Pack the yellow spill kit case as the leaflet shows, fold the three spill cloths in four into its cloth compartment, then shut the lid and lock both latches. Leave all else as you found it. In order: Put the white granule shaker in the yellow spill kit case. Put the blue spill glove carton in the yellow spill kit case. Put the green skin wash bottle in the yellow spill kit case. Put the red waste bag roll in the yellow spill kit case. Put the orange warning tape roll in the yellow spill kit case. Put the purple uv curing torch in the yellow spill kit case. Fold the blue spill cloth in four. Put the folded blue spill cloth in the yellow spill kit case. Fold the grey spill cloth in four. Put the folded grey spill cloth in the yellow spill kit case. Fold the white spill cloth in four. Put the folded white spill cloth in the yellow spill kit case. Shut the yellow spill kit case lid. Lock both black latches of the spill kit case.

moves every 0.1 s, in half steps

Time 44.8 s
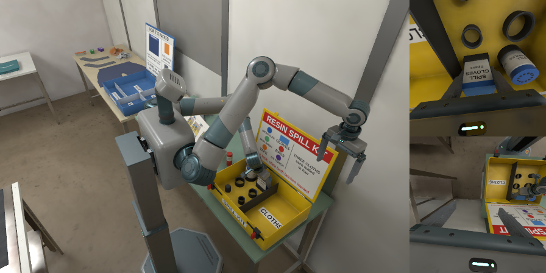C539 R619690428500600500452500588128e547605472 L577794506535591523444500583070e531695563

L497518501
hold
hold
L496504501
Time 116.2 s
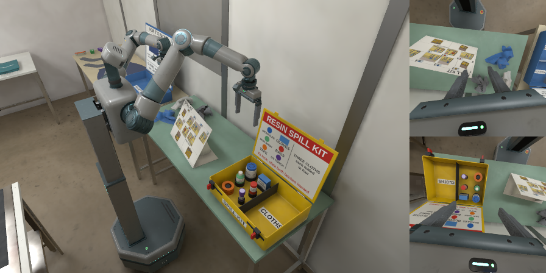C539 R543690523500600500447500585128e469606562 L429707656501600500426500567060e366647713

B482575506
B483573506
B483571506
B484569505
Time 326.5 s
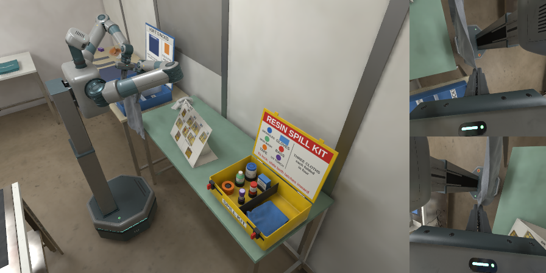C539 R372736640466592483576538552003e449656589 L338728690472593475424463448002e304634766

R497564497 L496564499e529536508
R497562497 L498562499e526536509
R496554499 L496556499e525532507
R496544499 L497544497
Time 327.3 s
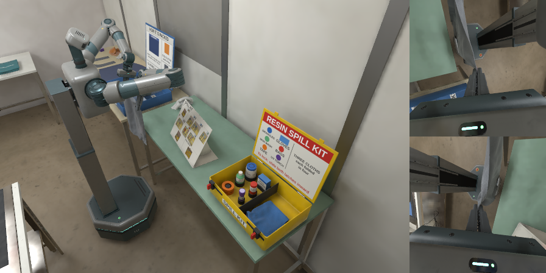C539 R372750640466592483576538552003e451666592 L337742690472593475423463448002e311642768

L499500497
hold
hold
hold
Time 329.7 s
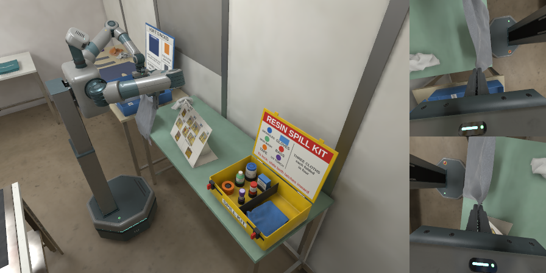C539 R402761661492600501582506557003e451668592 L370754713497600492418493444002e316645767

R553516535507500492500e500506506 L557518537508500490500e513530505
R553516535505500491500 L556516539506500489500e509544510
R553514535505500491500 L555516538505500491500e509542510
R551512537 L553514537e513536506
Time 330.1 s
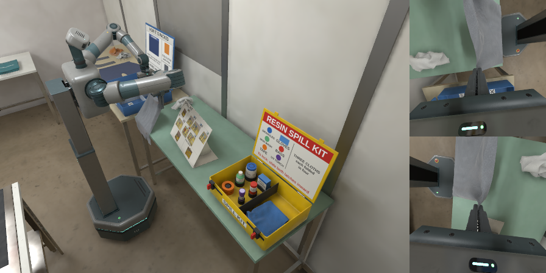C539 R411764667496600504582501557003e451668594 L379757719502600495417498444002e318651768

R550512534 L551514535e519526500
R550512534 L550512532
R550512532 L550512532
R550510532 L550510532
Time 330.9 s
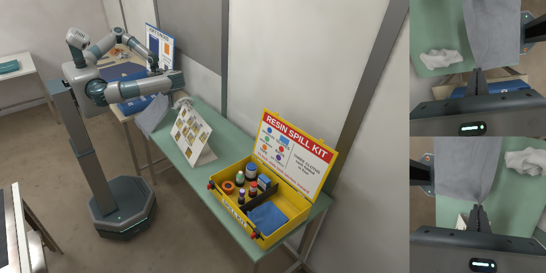C539 R428768679497600504582500557003e450673598 L396762731502600495417499444002e325658767

R550510534 L550510532e529520489
R548508533 L548510532e532518486
R545508530 L545508528
R538508524 L538506526
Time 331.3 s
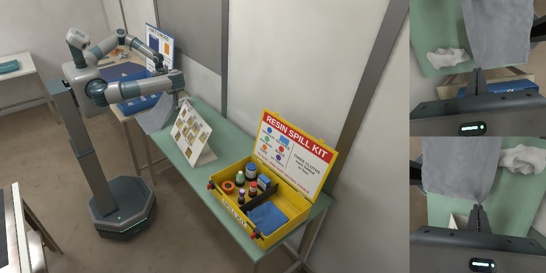C539 R436770685497600504582500557003e450675601 L404764736502600495417499444002e329661766

R528504518 L528504518
R519502513 L519502513
hold
hold
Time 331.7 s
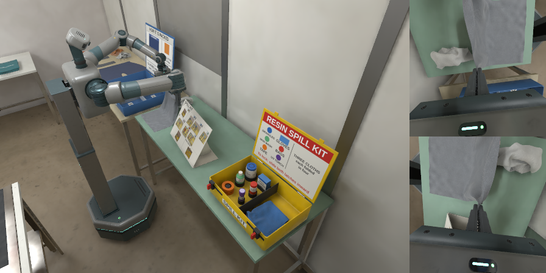C539 R439771687497600504582500557003e449676603 L408765739502600495417499444002e331662765

L500498500
hold
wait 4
R495500496 L493498495
R491500495 L489498494
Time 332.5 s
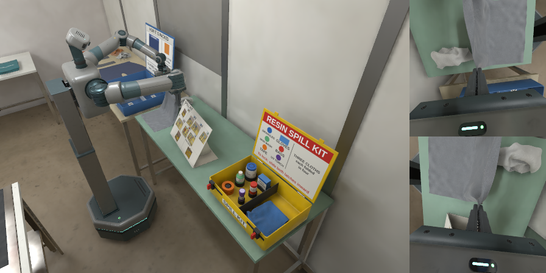C539 R439771687497600504582500557003e449677603 L408765739502600495417499444002e331662765

R484504490500502500500 L480500491501502498500
R476506485502504501500e501498498 L472502488
R467510480502506501500e501502496 L463502485501504498500
R461510478 L456504481500504500500
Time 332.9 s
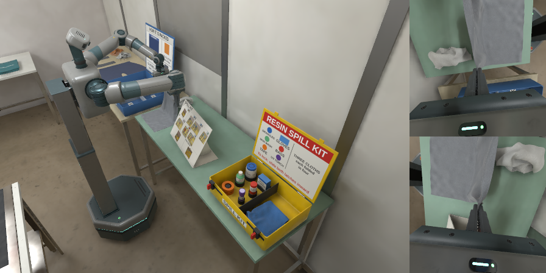C539 R436772685497600505583500555003e450676602 L404765737503600496417500444002e329662766

R457512477500506500500 L453504477500506500500
R457512477500506500500 L451506477500506500500
R460512476501504496500 L453506477503504497500
R461510478505502493500 L455508478505502493500
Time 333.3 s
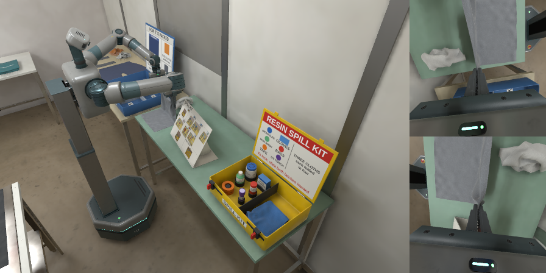C539 R430774682498600505585499553003e450677600 L397766734504600496415501447002e325661768

R463510479507502492500 L457508477508500490500
R465508479508500490500 L458508475508500490500
R467508480508500488500 L459508473508500488500
R467508480508500488500 L458510475508500488500e476520515
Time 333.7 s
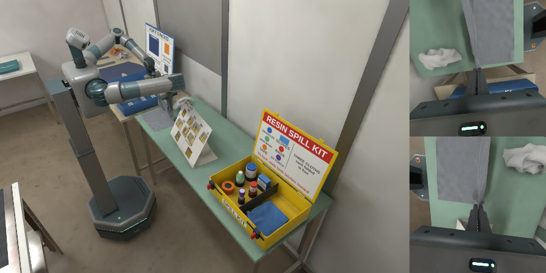C539 R424776678504600509585492552003e450677599 L390768730509600500415508447002e321660770

R469510481508500488500 L459512477509500486500e473528518
R469510481508500488500 L459514477509500486500
R469512481509500486500 L461516478509500486500
R469514481510500484500 L462518476509500486500
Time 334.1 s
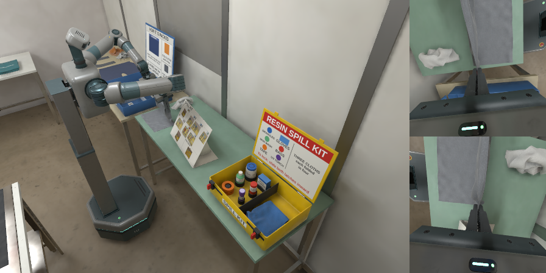C539 R419778676511598514584483551003e451678598 L384770727517598505416517448002e316663772

R469516481512500485500e499518508 L464520477510500484500e494516506
R470518481510500484500 L464520477512500485500e495530507
R472518482510500484500 L464522477512500485500
R472520484510500484500 L464524477512500485500
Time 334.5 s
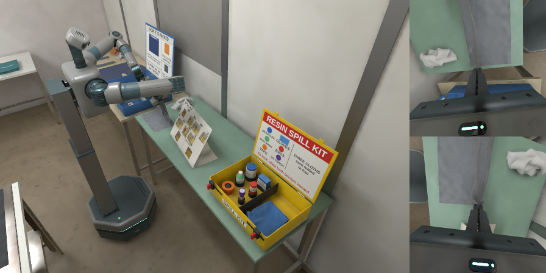C539 R414781673520596520582473550003e450681600 L378774723525596511418527449002e315668774

R472520484512500485500 L467526480510500484500e491566507
R474522485512500485500 L469528481510500484500e486578510
R476522485512500485500 L470530481510500484500
R476524485510500484500 L470528481512500485500
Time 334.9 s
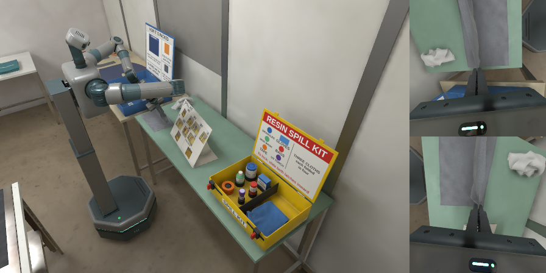C539 R410784670528593526579463548003e450688602 L373779720533593517421537451002e313679775

R477522486509500486500 L472528482512500485500e495572502
R481518487508500488500 L476524483509500486500e489572501
R484514490508500490500 L483518488506500489500e483564500
L488510492505500493500e482548502
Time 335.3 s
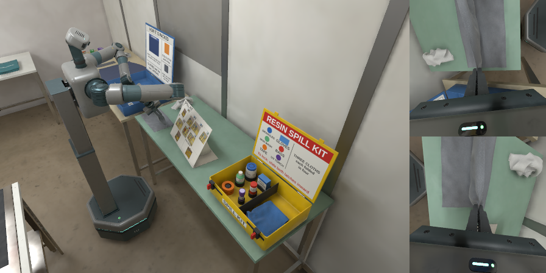C539 R407788668534589530576455546003e448695604 L369783717540589521424545453002e312691775

R493504495 L493504495
L497500497
hold
hold
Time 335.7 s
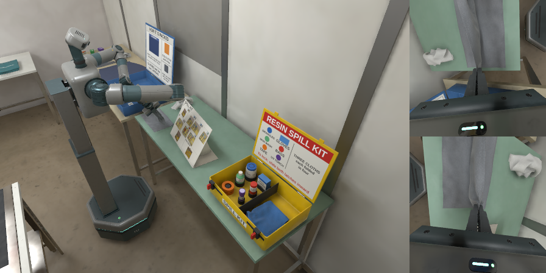C539 R407789668536588531576453546003e448696605 L368784717541588522425547454002e311694775

hold
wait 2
R500496500 L502496501499500502500
R504494501499500502500 L506492502497500503500
R511488504496500505500 L514486507495500507500
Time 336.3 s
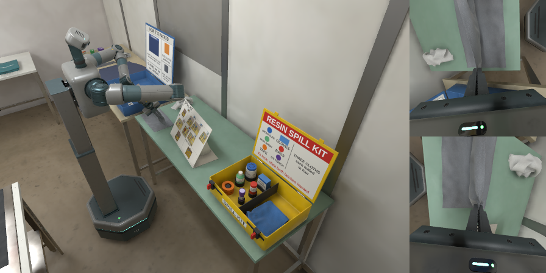C539 R407788668535588531576454546003e448696605 L369783717540589522424546454002e311694775

R516484508492500510500 L521480512493500508500
R523478512491500514500 L530474517492502512500
R527474514488500517500 L535468521490502516500
R529470514488500517500e507440486 L537464521488500517500
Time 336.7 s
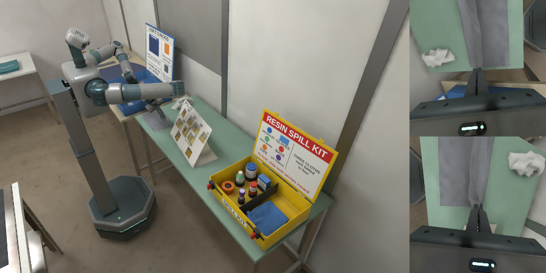C539 R411785671528592526579462548003e449690602 L373780721534593517421538452002e310686776

R530470517488500517500e506442487 L539464522487500519500
R530470517488500517500e506448487 L539464522487500519500
R532472517489502519500e502454488 L541466523488500517500e508462496
R534474518490502518500 L543468523488500517500e518452491
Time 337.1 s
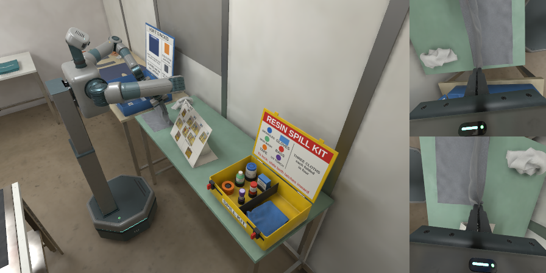C539 R416781674519596519583474550003e450680600 L380774725524597510417526450002e311677776

R534478518490500518500 L543472523488500517500
R535480521488500517500 L545472524488500517500
R538482519488500517500 L545476524490500518500
R539484522490500518500 L547476525490500516500
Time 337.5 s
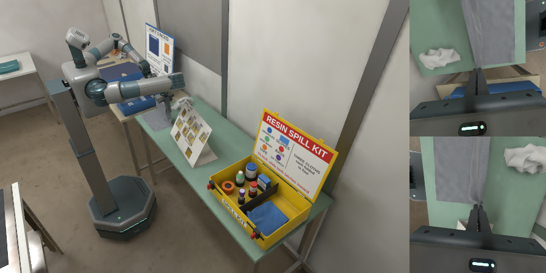C539 R422778677509599512585486551003e450676600 L388770729514599503416514448002e315671774

R537484521490500516500 L547480525490500516500
R535490521491500514500 L543484523489500513500
R532496517492500512500 L540492520492500512500
R528504516495500509500 L534502518493500508500
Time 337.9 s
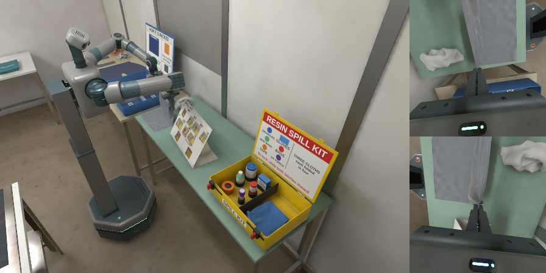C539 R429776681501600507585496552003e450675601 L395768733506600498415504448002e320670772

R523508512 L528510516496500505500
R518514508499500504500 L521514512
R511516506 L513516506499500502500
R495514496501500498500 L495512496503500499500e508502496
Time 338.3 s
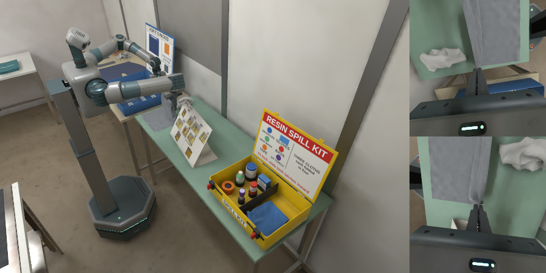C539 R432779683498600506585498552003e450678602 L399771735504600496415502448002e323672771

R481508489504500495500 L479506488503500497500
R470504481505500493500 L465500479505500493500
R465500479505500491500 L459496477505500493500
R463500479505500493500 L458496475505500493500
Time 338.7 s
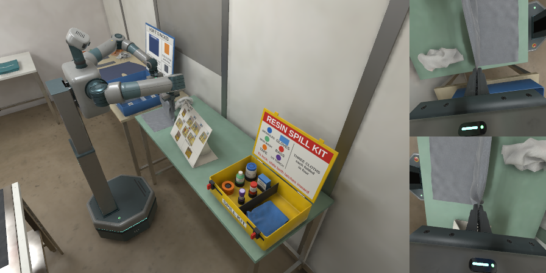C539 R427780680503600508585494552003e450678601 L394771732508600499415506448002e321671772

R465502479505500493500e501496498 L460498476505500493500
R467506478505500493500e501498498 L462504476505500493500
R467510478505500493500 L462508476505500491500
R467516480505500491500 L461516478505500491500
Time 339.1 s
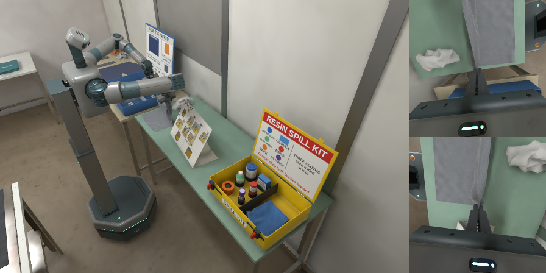C539 R422781677507599511585489552003e450677600 L388772729512599502415511448002e317671773

R469520481505500491500 L463522479505500491500
R470524481505500491500 L465528479507500492500
R472528484507500492500 L467530478507500492500
R474528485507500492500 L467532478507500492500
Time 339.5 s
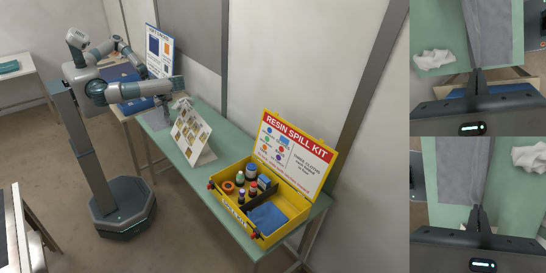C539 R417785674512598514584483551003e450680601 L382777725517598505416517449002e314674774

R474528485508500490500 L465532479505500491500
R474528483508500490500 L465530479506500489500e492528504
R472528482506500489500 L465530479506500489500e495530502
R476526485505500491500 L469526481505500491500e499528502
